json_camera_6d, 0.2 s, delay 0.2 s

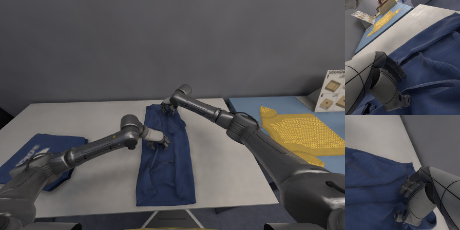R -32 -11 845, 3 70 71, -85 -35 39, 41, tips 14 22 134, 25 79 136, 7 79 135, -12 79 132. L -78 187 674, 0 69 72, -99 10 -9, 40, tips 14 -22 134, 25 -79 135, 6 -79 135, -11 -79 132. Base. Head 0 46. Camera 645, 0 -69 -72
{"right": {"position": [-0.032, -0.011, 0.845], "rotation": [-0.522, 0.616, -0.589, -0.852, -0.353, 0.386], "gripper": 0.041, "thumb": [0.014, 0.022, 0.134], "index": [0.025, 0.079, 0.136], "middle": [0.007, 0.079, 0.135], "ring": [-0.012, 0.079, 0.132]}, "left": {"position": [-0.078, 0.187, 0.674], "rotation": [0.134, 0.716, -0.685, -0.991, 0.097, -0.092], "gripper": 0.040, "thumb": [0.014, -0.022, 0.134], "index": [0.025, -0.079, 0.135], "middle": [0.006, -0.079, 0.135], "ring": [-0.011, -0.079, 0.132]}, "base": [0.000, 0.000, 0.000], "head": [0.002, 0.804]}

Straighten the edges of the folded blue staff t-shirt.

{"right": {"position": [-0.032, -0.017, 0.840], "rotation": [-0.522, 0.616, -0.589, -0.852, -0.353, 0.386], "gripper": 0.040, "thumb": [0.014, 0.022, 0.134], "index": [0.025, 0.079, 0.136], "middle": [0.007, 0.079, 0.135], "ring": [-0.012, 0.080, 0.132]}, "left": {"position": [-0.079, 0.181, 0.668], "rotation": [0.134, 0.716, -0.685, -0.991, 0.097, -0.092], "gripper": 0.040, "thumb": [0.014, -0.023, 0.134], "index": [0.025, -0.079, 0.136], "middle": [0.007, -0.079, 0.135], "ring": [-0.011, -0.080, 0.132]}, "base": [0.000, 0.000, 0.000], "head": [0.003, 0.804]}
